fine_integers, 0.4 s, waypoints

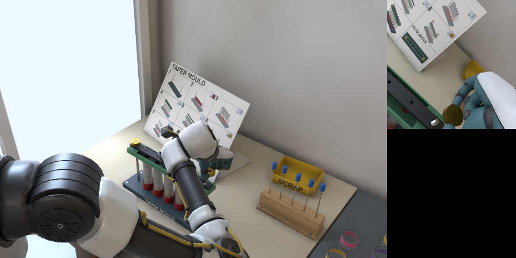R 430 -463 980, 0 0 -100, 81 -59 0, 13, tips 16 27 106, 17 66 108, 7 45 63, -10 43 56, -22 41 51. Base. Camera -426 -314 1729, 82 -10 -56, -11 -99 1
43019,-46342,98006,-27974,-14256,-17,1319,1641,2707,10624,1734,6587,10783,671,4464,6268,-979,4278,5554,-2160,4148,5055,0,0,0

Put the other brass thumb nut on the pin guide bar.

43135,-46381,97823,-27977,-14265,-8,10,1552,3144,10382,1848,5897,10545,671,4466,6260,-990,4299,5519,-2122,4150,5061,-1,3,0
